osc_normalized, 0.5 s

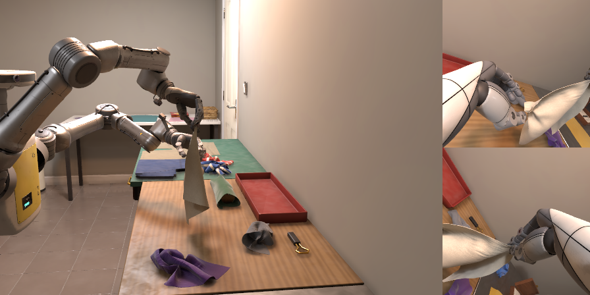R 658 -34 363, 14 -61 -78, 98 1 18, 0, tips 19 53 132, 27 60 137, 5 47 133, -11 51 131. L 652 131 237, -1 -93 -36, -100 1 0, 30, tips 15 -27 134, 25 -74 135, 7 -74 136, -11 -74 131. Base. Camera 602 -1314 571, 11 97 -21, 99 -11 1

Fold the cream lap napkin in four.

[0.001, -0.003, 0.000, 0.000, 0.000, 0.000, 1.00, 0.000, 0.000, 0.000, 0.000, 0.000, 0.000, 0.000, 0.000, 0.000, 0.000, 0.000, 0.000, 0.126, -0.205, 0.228, 0.055, -0.001, -0.272, 0.42, 0.000, 0.000, 0.000, 0.000, 0.000, 0.000, 0.000, 0.000, 0.000, 0.000, 0.000, 0.000, 0.000, 0.000, 0.000]
